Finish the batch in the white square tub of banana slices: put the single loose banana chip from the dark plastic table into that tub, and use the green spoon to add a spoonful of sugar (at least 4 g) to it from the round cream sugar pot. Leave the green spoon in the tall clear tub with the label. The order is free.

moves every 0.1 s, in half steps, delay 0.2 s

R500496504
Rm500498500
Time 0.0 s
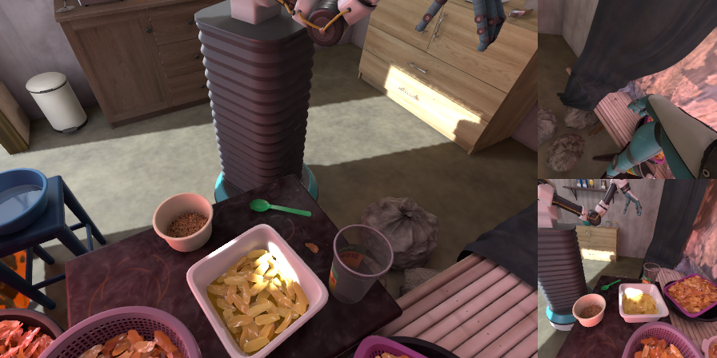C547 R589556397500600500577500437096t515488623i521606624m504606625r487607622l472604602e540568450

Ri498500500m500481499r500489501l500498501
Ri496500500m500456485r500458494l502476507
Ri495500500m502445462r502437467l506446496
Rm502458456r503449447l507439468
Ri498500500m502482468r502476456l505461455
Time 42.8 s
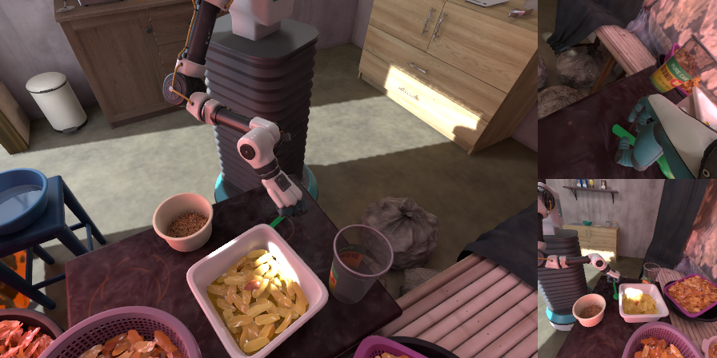C547 R515671378500600501575501433017t517525606i517569607m507543574r490540566l479539559e440616450

R500512502
hold
hold
R500500502500502500500t500505500i500496501
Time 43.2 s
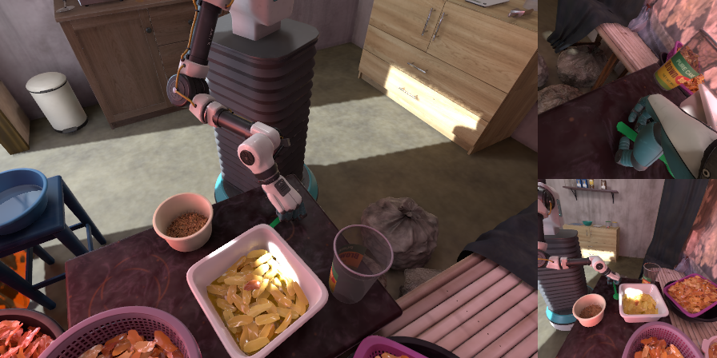C547 R515675378500600500575500434017t517524606i518569607m507543574r490540566l479539559e442617451

R500500502500504500500
R500500502500506500500i500496501
R500500502500508500500i500496500
Rt500502500i500496500
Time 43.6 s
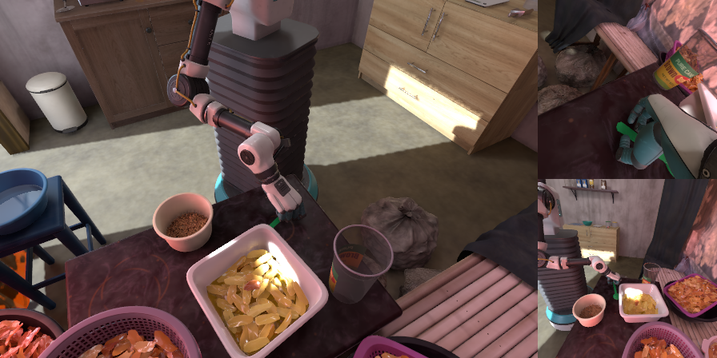C547 R515675378500600500574500433011t517528606i518565607m507543574r490540566l479539559e442617452

Ri500496500
Rt500503500i500496501
Rt500503500i500496501
Rt500504500i500496500
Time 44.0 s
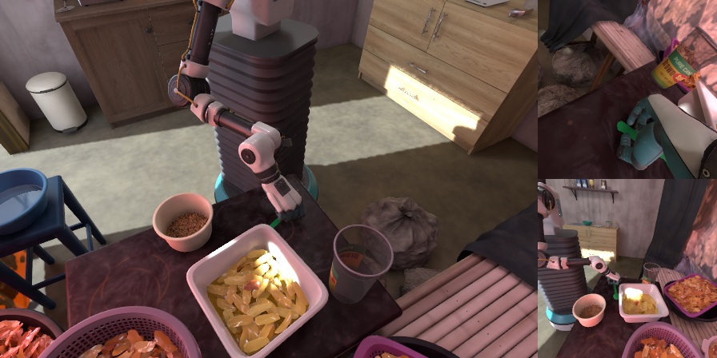C547 R515675378500600500572500431006t517531606i518561607m507543574r490540566l479539559e442618452

Rt500500499i500499500
Rt501502498i501497498m500500499r500500498l500500499
Rt501503498m500500497r500500497l500500497
Ri501496499
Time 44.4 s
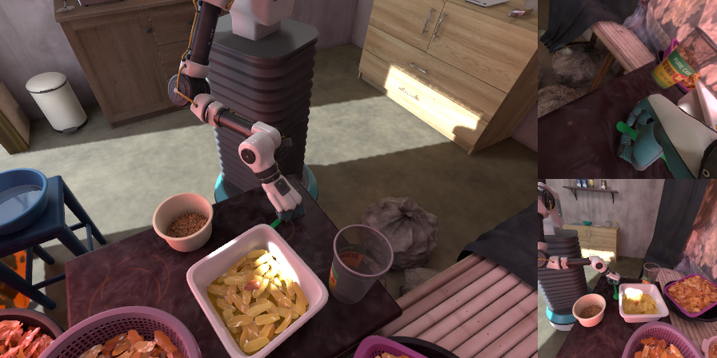C547 R515675378500600500572500431005t517532607i518559608m507543574r490540566l479539559e442618452

Rt500503499m500500497r500500497
Rm500500497r500500497l501501498
Rm500500497l501501498
Rm500500497r500500497l500501498
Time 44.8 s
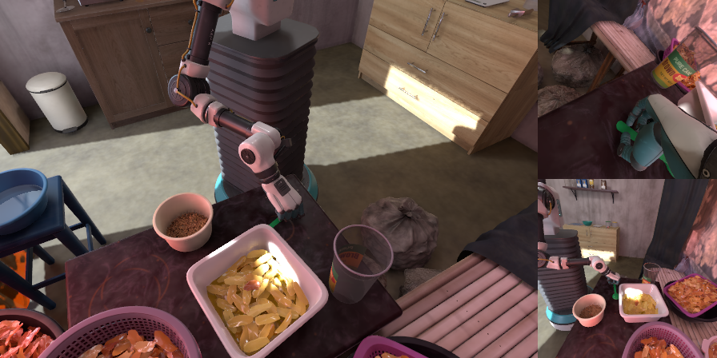C547 R515675378500600500572500430004t518532606i519559608m507543570r490540563l479539556e442618452

hold
Ri500496498m500500497r500501498l500500498
Rm500501498l500501498
Rm500501499r500502499l500500499
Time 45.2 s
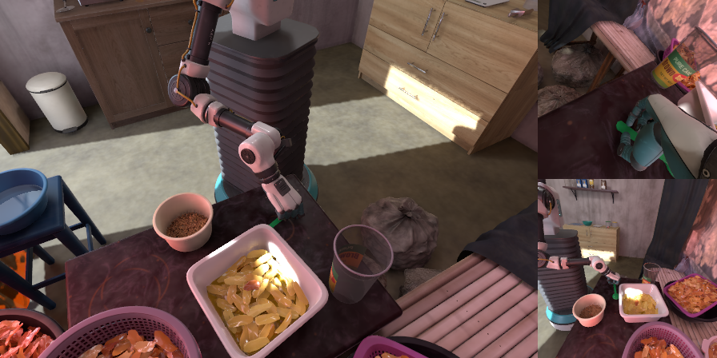C547 R515675378500600500572500430004t518532607i519559608m507543567r490540560l479541554e442618452

Rm500500502r500501501l500500501
Rl501499502
Rm500500502r500500502
Rm500500502l500499502
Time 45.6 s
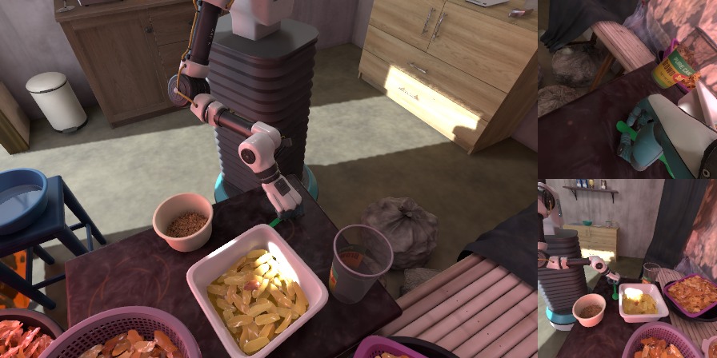C547 R515675378500600500572500431004t518532607i518559608m507544567r490542559l478541553e442618452

hold
hold
hold
hold
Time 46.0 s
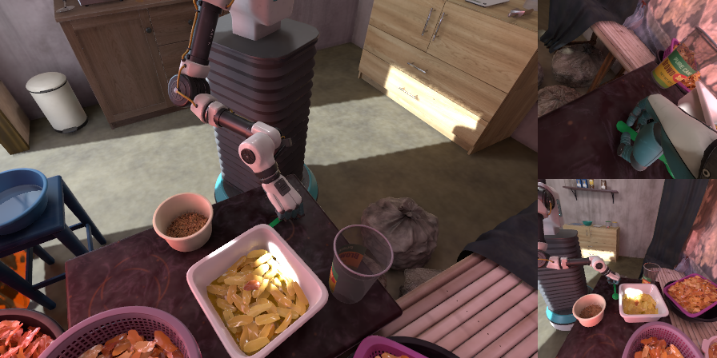C547 R515675378500600500572500431004t518532607i518559608m507544569r490542561l478540555e442618452

R500500502r500499501
R500494502
R500486502m500500501
R500480502t499503498
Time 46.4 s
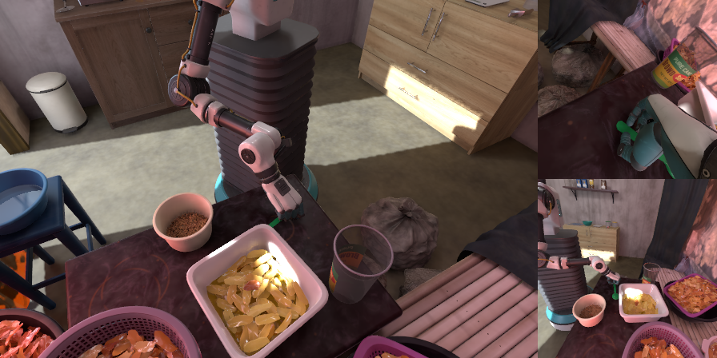C547 R515675378500600500572500431004t518532607i518559608m507544569r490541561l478540556e442618452

R500478502
R500478502
R500478502
R502474502
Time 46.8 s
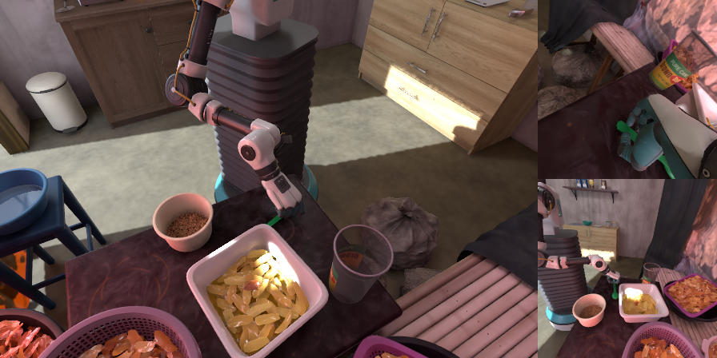C547 R515672378500600500572500430004t518533607i518559608m507544570r490541562l478540556e441617452

R502470502
R502468502
R500470502
R500480500
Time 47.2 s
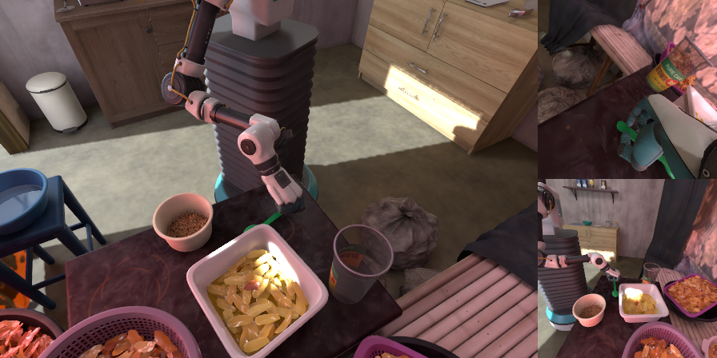C547 R515667378500600500572500430004t518533607i518560608m507544570r490541562l478540556e439615450

hold
hold
R502498502
hold
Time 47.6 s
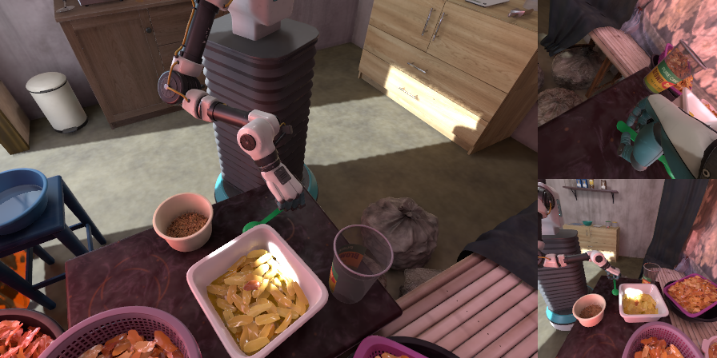C547 R514664378500600500572500430004t518533607i518560608m507544570r490541562l478540556e437613448

hold
hold
hold
hold
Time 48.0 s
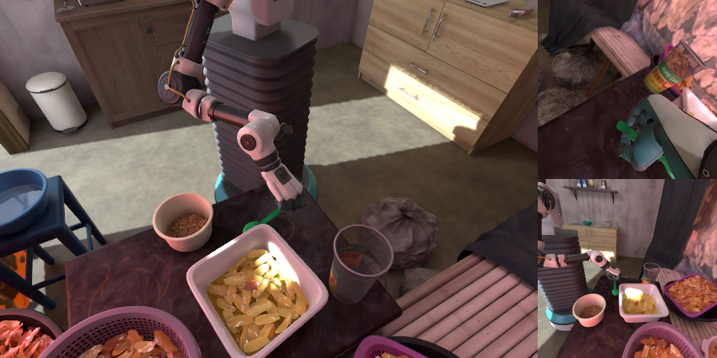C547 R515664378500600500572500430004t518533607i518560608m507544570r490541562l478540556e437614448

hold
hold
R500496502
R500486500e498490498
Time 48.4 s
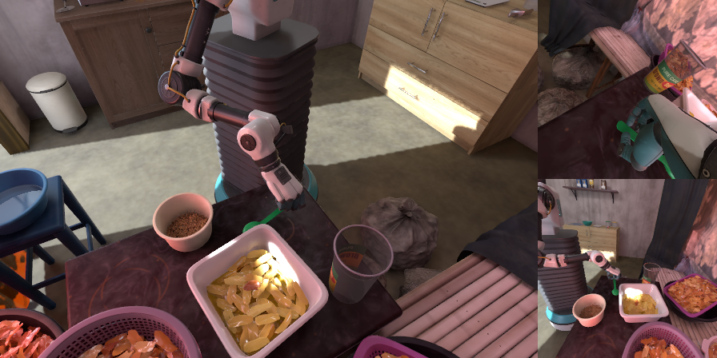C547 R515664378500600500572500430004t518533607i518560608m507544570r490541562l478540556e437614448

R502472500e500476500
R502456500498500500500e502462502
R502446502e500454502
R500442502e498450498
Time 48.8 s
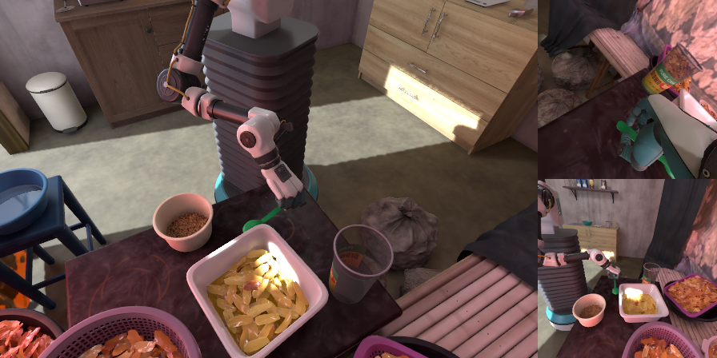C547 R515660378500600500572500430004t518533607i518560608m507544570r490541562l478540556e437612448

R500446502e500452498
R500454502e502456502
R500458502e502456502
R502456502e502456502
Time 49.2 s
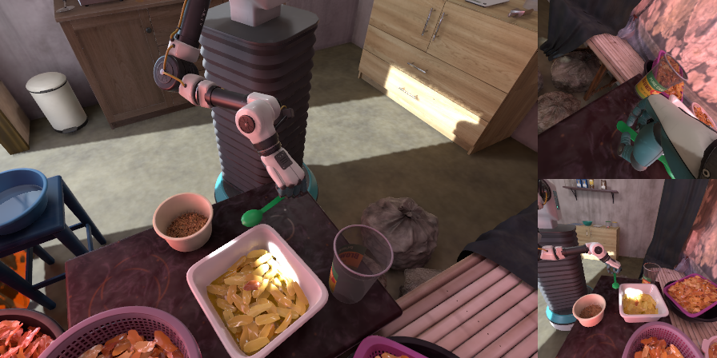C547 R515650378500600500572499430004t518533607i518560608m507544570r490541562l478540556e437603448

R502456502e502456502
R502454502e502456500
R500456502e502456500
R500458502e500456500
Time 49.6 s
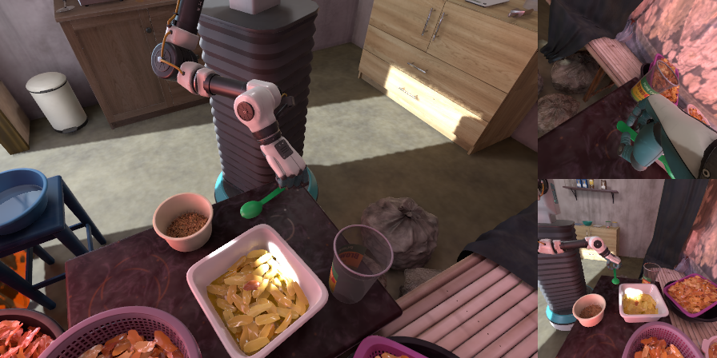C547 R515641378500600500572500430004t518533607i518560608m507544570r490541562l478540556e438594449

R500458502e500456500
R502460502e502458500
R502470502e506462504
R502484502
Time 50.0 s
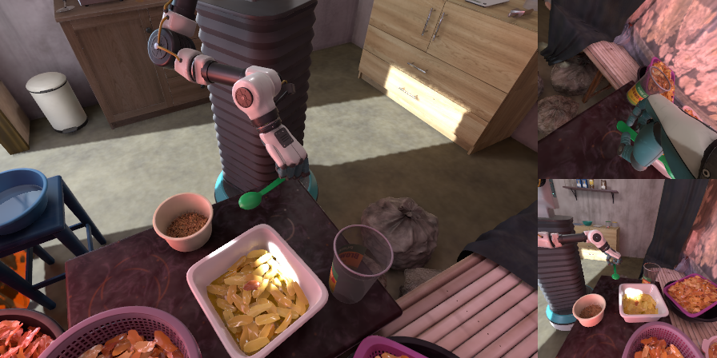C547 R514632378500600500572500430004t518533607i518560608m507544570r490541562l478540556e438586450

hold
hold
hold
hold
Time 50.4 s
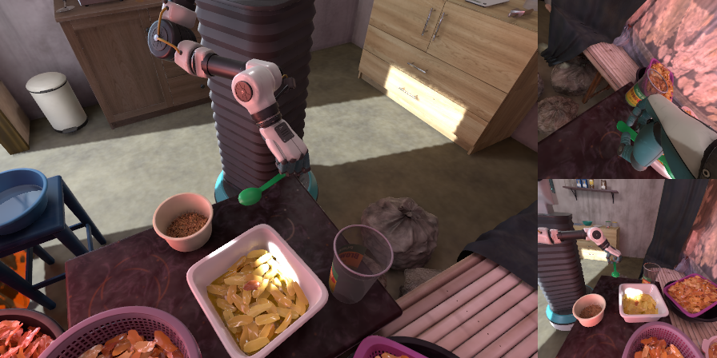C547 R514630378500600500572500430004t518533607i518560608m507544570r490541562l478540556e439581451

hold
R490486503510496499500
R478476505522492501500
R468468506530490500500
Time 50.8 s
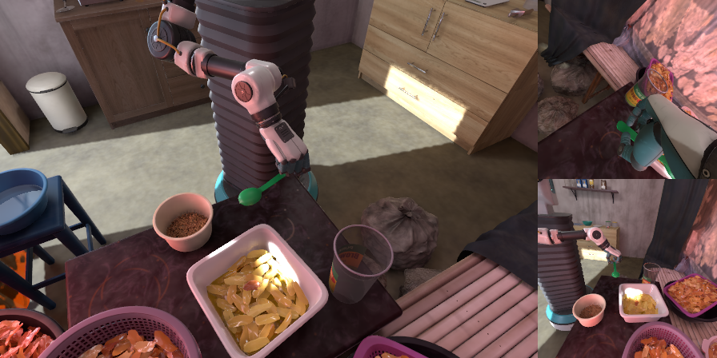C547 R514630378500600500572500430004t518533607i518560608m507544570r490541562l478540556e439581450

R467468510534490500500
R465466510536490500500
R465466510536492498500
R465468510536492498500
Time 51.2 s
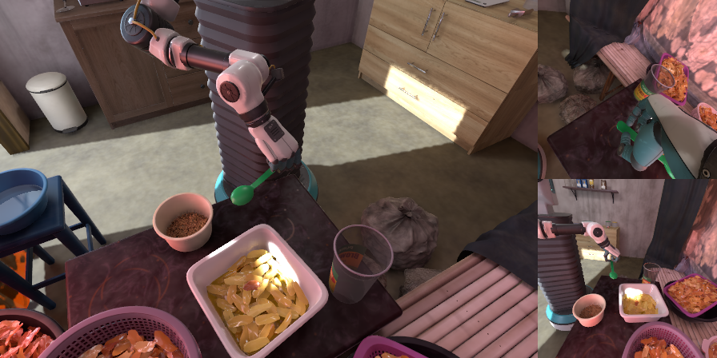C547 R508625381500598521576513437004t518533607i518560608m507544570r490541562l478540556e430570440

R462470508536492496500
R460470505534494494500
R456472503533496490500
R452474503533498486500
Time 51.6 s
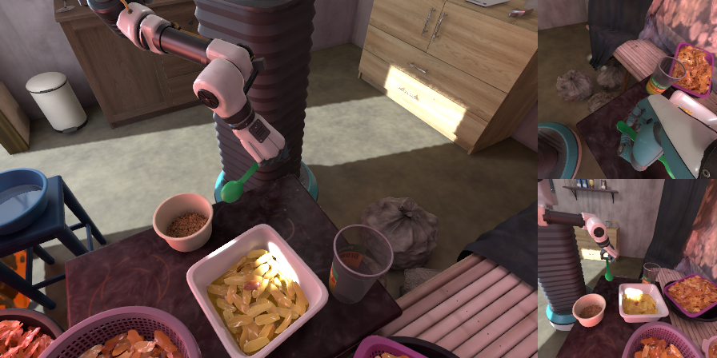C547 R500619383500590544580526446004t518533607i518560608m507544570r490541562l478540556e423552428

R448476501531498480500
R442480502529500476500
R440484502524500472500
R436488504518502469500
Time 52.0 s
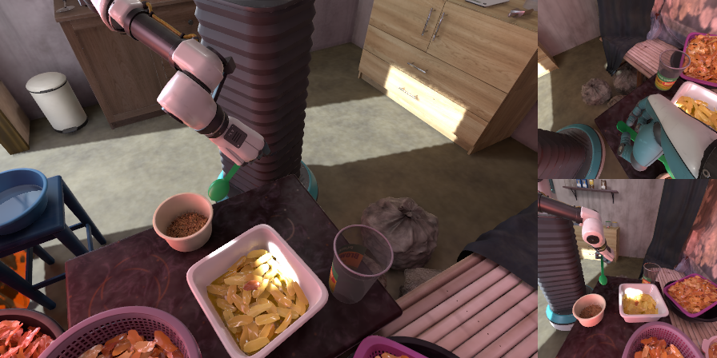C547 R490614383508578562584528454004t518533607i518560608m507544570r490541562l478540556e420538422

R434492508512504467500
R433498512508506465500
R435500516504508466500
R443502518500508470500
